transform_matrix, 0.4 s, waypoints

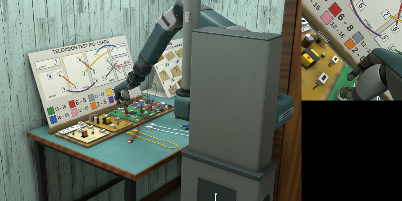R 165 681 79, 12 7 -99, 2 100 7, 8, tips 16 30 124, 15 63 126, 6 44 78. Base. Camera -1162 -564 698, 74 60 -31, 63 -77 0
matrix: -0.992 0.021 0.122 0.165 0.029 0.997 0.069 0.681 -0.120 0.072 -0.990 0.079; gripper: 0.008; thumb: 0.016 0.030 0.124; index: 0.015 0.063 0.126; middle: 0.006 0.044 0.078
base: 0.000 0.000 0.000

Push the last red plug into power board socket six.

matrix: -0.993 0.009 0.114 0.159 0.009 1.000 -0.002 0.681 -0.114 -0.001 -0.993 0.123; thumb: 0.016 0.031 0.124; index: 0.015 0.064 0.126; middle: 0.006 0.044 0.075
base: 0.000 0.000 -0.001
